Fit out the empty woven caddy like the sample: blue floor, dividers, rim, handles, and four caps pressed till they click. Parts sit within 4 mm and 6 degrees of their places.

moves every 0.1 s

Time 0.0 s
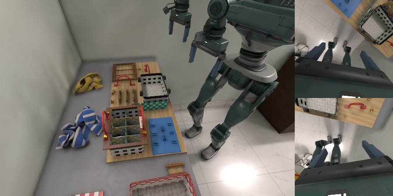C546 R545585451499600499447500585110e569487508 L558584373500600500446500584110e611532320

hold
B504501495
B514503484
B528504468
B542506453
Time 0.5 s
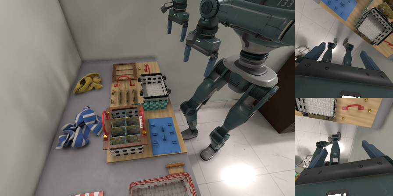C546 R541584452499600499453500588110e568487508 L549584374499600500452500588110e602532318

B553507442
B560508434
B562508431
B560508431
B555507437
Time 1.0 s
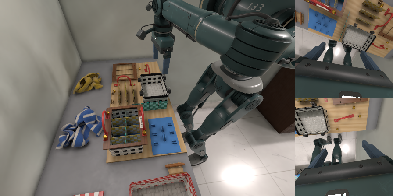C546 R523585459499600499475500597110e564487506 L513584380500600500475500597110e552532314

B547506446
B536505460
B522503474
B509501489
hold
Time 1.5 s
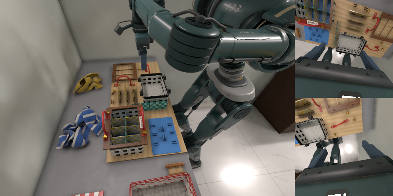C546 R517585463499600499486501599110e562487506 L497584387500600500485500599110e524532317

hold
hold
hold
hold
hold
R500501500 L500501500
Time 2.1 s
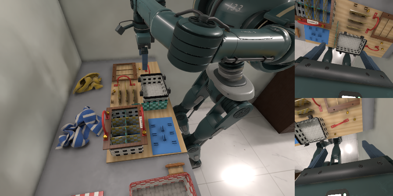C546 R517585463499600499486500599110e562487506 L498584386500600500485500599110e525532317

R500505500e500505500 L500505500e500505500
R500513500e500513500 L500513500e500513500
R500521500e499520500 L500521500e500520500
R500526500e497522499 L500526500e500524500
R500526500e497522499 L500526500e500524500
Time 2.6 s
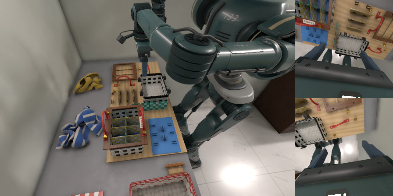C546 R517593463499600499486500599110e561494506 L498592386500600500485500599110e525540317

R500524500e499522500 L500524500e500523500
R500520500e501522501 L500521500e500521500
R500520500e501521501 L500520500e500521500
R500519500e501520500 L500519500e500520500
R500515500e504520501 L500515500e500517500
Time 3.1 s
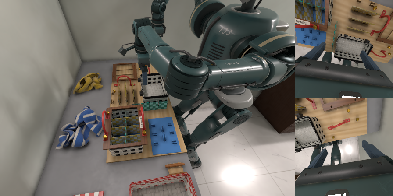C546 R517605463499600500486500599110e561505506 L498605386500600500485500599110e525552317

Re505513501 Le500510500
hold
hold
R500501500 L500501500
hold
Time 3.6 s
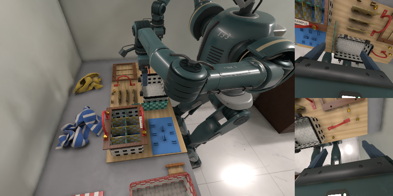C546 R517606463499600499486500599110e562508506 L498606386500600500485500599110e525554317

L501501499500499500460
L503505494500494500460
L505510489500489500460
L508514485500485500460
L509515482500483500460
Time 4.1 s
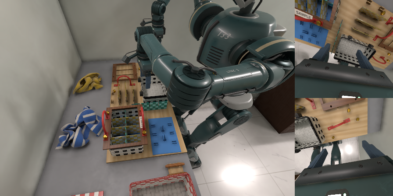C546 R517606463499600499486500599110e562508506 L501610381500600500468500595079e526556312

L509515482500482500460
L509514482500481500460
L509514482500482499465
L509514481500482499500
L509515481500482500500
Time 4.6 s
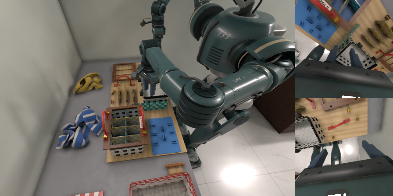C546 R517606463499600499486500599110e562508506 L506618372500600500438500579034e531559303

L510514482500482500500
L510514482500482500500
L509514482500482500500
L509514482500482500500
L509515481500481500500
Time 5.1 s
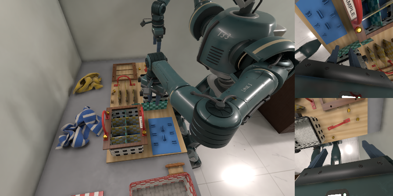C546 R517606463499600499486500599110e562508506 L511625362500600500416500554030e537563293

L509515481500482500500
L509515482500482500500e513504486
L509515482500482499500
L509515482500482499500
L509516482500482500500
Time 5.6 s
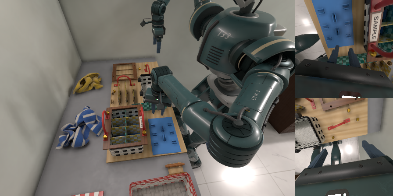C546 R517606463499600499486500599110e562508506 L516633352500600500403500523030e545566285

L509517482499482500500
L509518482499482500500
L509519483500482500500
L508521485500485500500
L505519489500490500500
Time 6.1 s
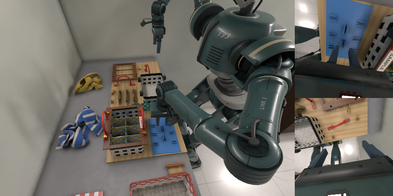C546 R517606463499600499486500599110e562508506 L520643344500600500400500494030e553571279

L503512494500495500500
L501504498500498500500
hold
hold
L500500500
L500501500
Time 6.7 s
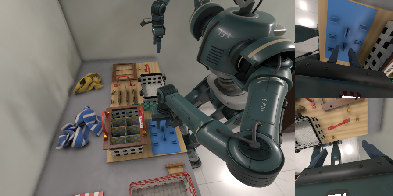C546 R517606463499600499486500599110e562508506 L521646343500600500401500489030e555573279

L500505500
L501509500
L501511500
L500511500500500501500
L500507500
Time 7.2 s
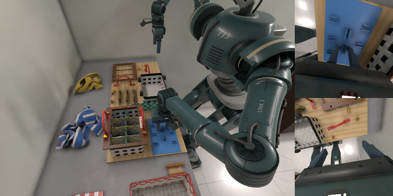C546 R517606463499600499486500599110e562508506 L521650343500600500401500489030e555575279

hold
L500500500
hold
L500500500500500500470
hold
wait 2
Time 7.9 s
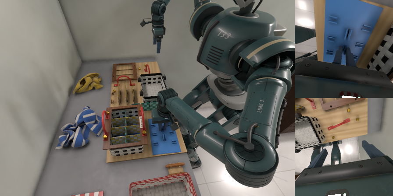C546 R517606463499600499486500599110e562508506 L521651343499600500401499489012e555575279

hold
hold
L500498500
L500488501
L499475504e498486499
L498464511
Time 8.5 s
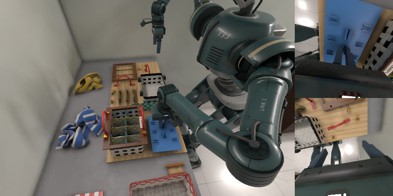C546 R517606463499600500486500599110e562508506 L521645343499600500401499489011e554572279

L497459519
L496461528
L495465535
L495472540500499499500
L494476544
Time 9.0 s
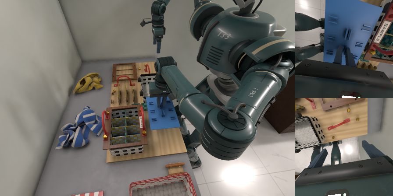C546 R517606463499600500486500599110e562508506 L519626359500600500401500488011e542565288

L494482546e468488540
L493485547
L493489548500499500500
L493492549
L493496549
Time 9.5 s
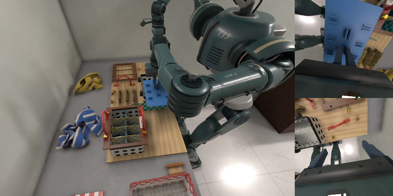C546 R517606463499600500486500599110e562508506 L515619384501600499401500487011e527561311

L493500549
L494506546501499501500
L494511540
L496514529
L498515516
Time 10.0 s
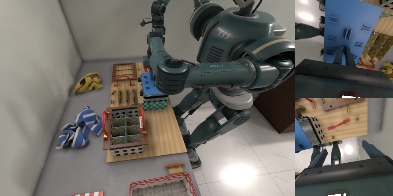C546 R517606463499600500486500599110e562508506 L511623407500600500401500486011e520563332

L499510506500500500500
hold
L500500500
hold
L500500501
L500502506501500500500
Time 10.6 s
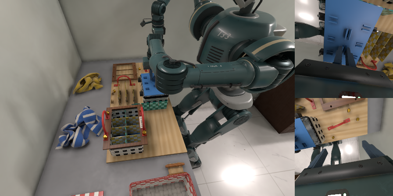C546 R517606463499600499486500599110e562508506 L511625408500600500401500486011e520564334

L500506510
L500510508
L500513503
L500518500
L500523500
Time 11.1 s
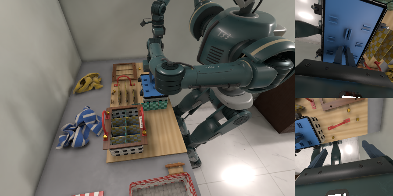C546 R517606463499600499486500599110e562508506 L511631411500600501401500486011e520568337

L500526501
L500527500
L500526500
L500524500
L500520500
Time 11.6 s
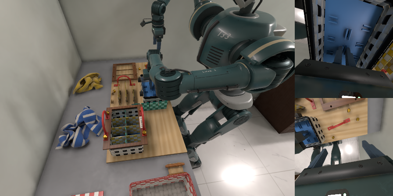C546 R517606463499600499486500599110e562508506 L511647411500600501401500486011e520575338

L500515500
L500507500
hold
L500500500
hold
L500500500500500500513
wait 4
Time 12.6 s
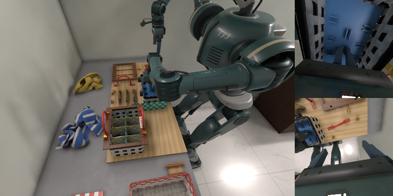C546 R517606463499600499486500599110e562508506 L511649411500600501401500486011e520577339

hold
hold
hold
L500498499
L500488499
L499475498500502500500
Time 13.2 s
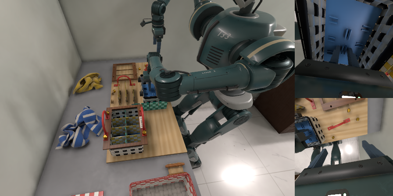C546 R517606463499600499486500599110e562508506 L511647411500600501401500486024e520576338

L496466493500508500500
L493464488500514499500
L491468485500517500500
L490476485500518500500
L490482485500518500500
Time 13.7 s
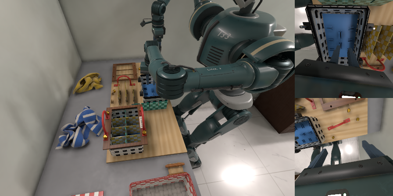C546 R517606463499600499486500599110e562508506 L507631405500600501401500511024e520567331

L491486484500518500500
L490488483500519500500
L490490484500519500500
L490491484499518500500
L491492484499518500500
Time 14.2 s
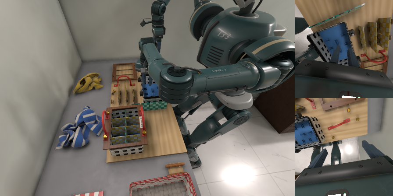C546 R517606463499600499486500599110e562508506 L502624396500600501410500543024e522564324

L490494484500518500500
L490495484500519500500
L490496484500519500500
L491497484500518500500
L491499484500518500500
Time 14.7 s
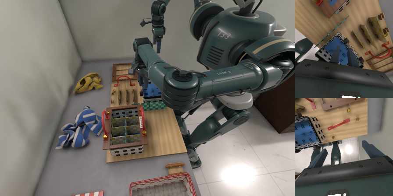C546 R517606463499600499486500599110e562508506 L497622387500600500430500571024e524563317

L490500484500519500500
L490502484500519500500
L490503484500518500500
L490505484500518501500
L490507484500519501500
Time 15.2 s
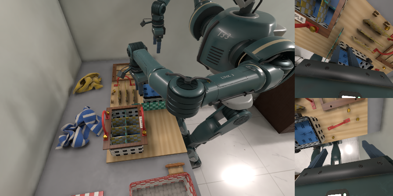C546 R517606463499600499486500599110e562508506 L492623379500600501458500591024e526564312

L491512484500518500500
L491517485500517500500
L493523488500514500500
L495526492500510500500
L498518496
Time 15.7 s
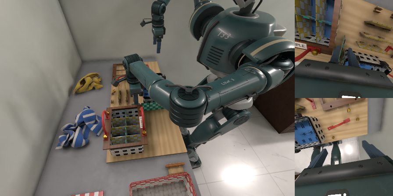C546 R517606463499600499486500599110e562508506 L488633372501600500484500599024e528569309

hold
L500500500500500501500
hold
hold
L500499500500500500491
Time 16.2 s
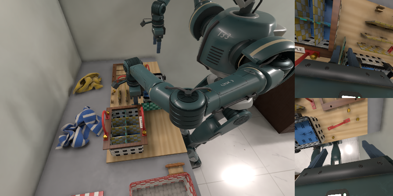C546 R517606463499600499486500599110e562508506 L488634371500600500486500599024e528570308

hold
L500500501
hold
L500501500
L499506500
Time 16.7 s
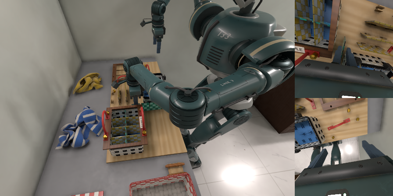C546 R517606463499600499486500599110e562508506 L488634372500600500486500599015e528570309

L499512499
L499515500e498503504
L500514500e498503504
L500508500499500500500
hold
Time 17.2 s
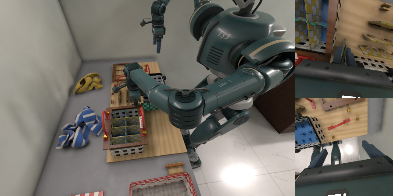C546 R517606463499600499486500599110e562509506 L488640371500600500486500599015e527572310

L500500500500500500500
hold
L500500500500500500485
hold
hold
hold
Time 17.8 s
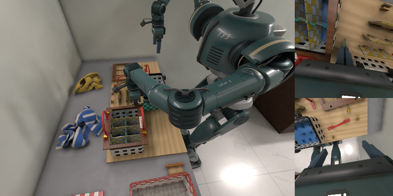C546 R517606463499600499486500599110e562509506 L488641371500600500486500599002e527572310

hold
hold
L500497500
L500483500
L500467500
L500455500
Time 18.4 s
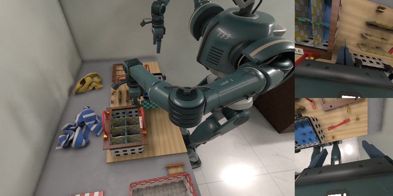C546 R517606463499600499486500599110e562509506 L488634371500600500486500599003e527568309

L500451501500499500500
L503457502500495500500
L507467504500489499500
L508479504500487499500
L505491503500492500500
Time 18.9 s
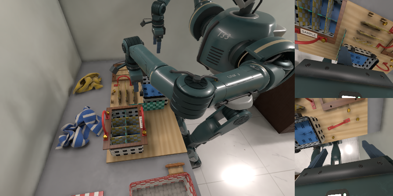C546 R517606463499600499486500599110e562509506 L490614373500600500473500596000e528559308

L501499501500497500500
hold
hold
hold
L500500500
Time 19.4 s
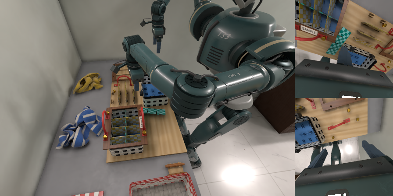C546 R517606463499600499486500599110e562509506 L490614373500600500470500596000e528558309

L504503499502501501524
L512509497506502502500
L521517494510504503500
L529522492513505503500
L533525491515506503500
